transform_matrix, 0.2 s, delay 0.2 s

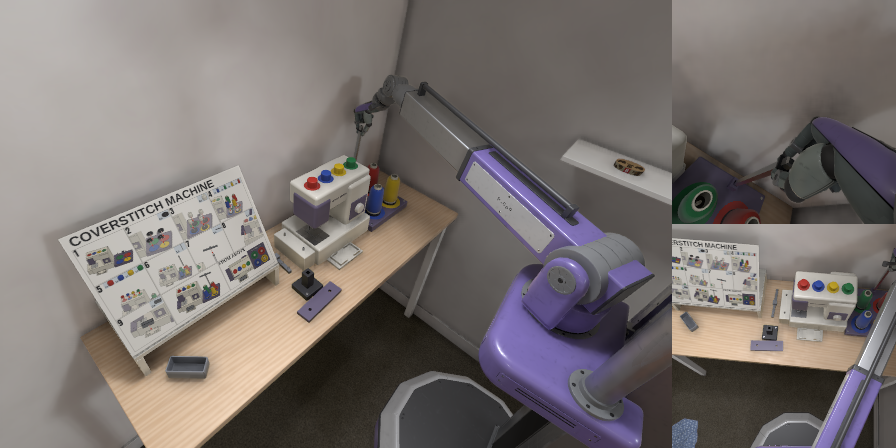R 837 -360 299, -2 -1 -100, 99 -16 -2, 0, tips 16 39 121, 17 61 122, 7 32 70, -8 29 65, -17 31 57. Base. Camera 203 705 921, 41 -63 -66, -79 -61 8
matrix: 0.159 0.987 -0.020 0.837 0.987 -0.159 -0.008 -0.360 -0.011 -0.018 -1.000 0.299; gripper: 0.000; thumb: 0.016 0.039 0.121; index: 0.017 0.061 0.122; middle: 0.007 0.032 0.070; ring: -0.008 0.029 0.065; little: -0.017 0.031 0.057
base: 0.000 0.000 0.000

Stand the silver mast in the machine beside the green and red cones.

matrix: 0.158 0.987 -0.020 0.839 0.987 -0.159 -0.008 -0.359 -0.011 -0.018 -1.000 0.295; thumb: 0.019 0.056 0.114; index: 0.018 0.047 0.118; middle: 0.007 0.032 0.071; ring: -0.008 0.029 0.063; little: -0.016 0.030 0.058
